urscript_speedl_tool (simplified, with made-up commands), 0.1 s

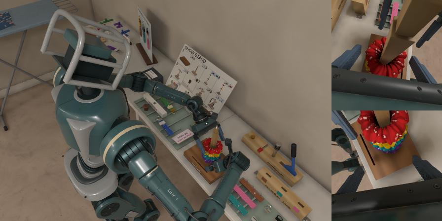R 231 1056 671, -19 85 49, 93 0 36, 110. L 210 1026 758, 41 71 -57, -82 1 -58, 109. Base. Camera 1932, 0 72 69, 100 1 0

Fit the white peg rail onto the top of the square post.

right: speedl(in_tool([-0.001, -0.011, -0.001, 0.00, 0.00, 0.00]), a=5)
right: rq_move(0)
left: speedl(in_tool([-0.005, -0.002, -0.008, 0.00, 0.00, 0.00]), a=5)
left: rq_move(0)
set_base([0.000, 0.000, 0.00])
